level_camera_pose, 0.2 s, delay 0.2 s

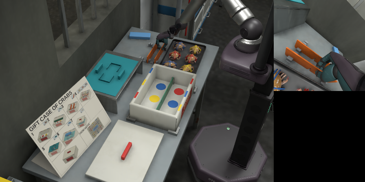R 165 1376 1875, 0 100 0, -92 0 39, 0, tips 15 39 124, 24 53 126, 6 53 125, -10 40 63, -21 39 57. Base. Camera 1429, 0 69 73, 100 0 0
R541844719500600500408500539000t500500500i500500500m500500500r500500500l500500500 B500500500

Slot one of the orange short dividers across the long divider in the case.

R541834718501600500407501536000t502513495i498492497m500494497r500500495l501501498
